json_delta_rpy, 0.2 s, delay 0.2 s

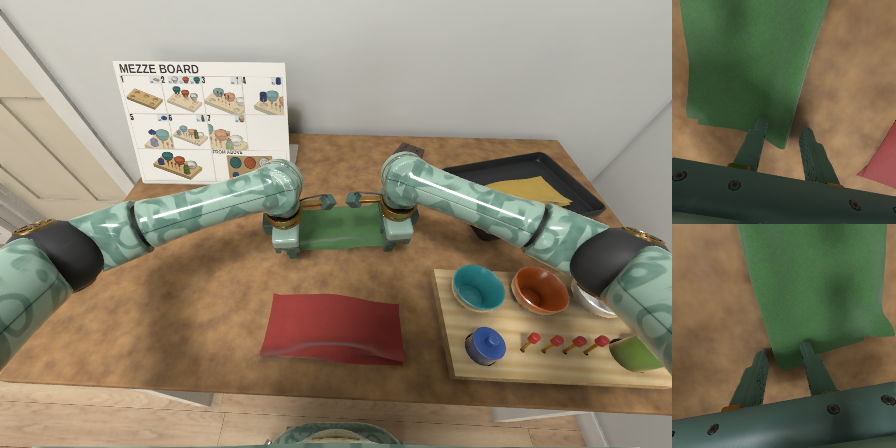R 520 -116 24, 12 0 -99, 99 8 12, 38. L 501 97 25, 12 0 -99, -99 -7 -12, 37. Base. Head 0 52. Camera 151 0 543, 62 0 -78, 0 -100 0

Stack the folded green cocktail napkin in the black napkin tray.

{"right": {"position": {"x": 0.5, "y": 0.3, "z": -1.7}}, "left": {"position": {"x": 0.1, "y": 0.0, "z": -1.9}}}
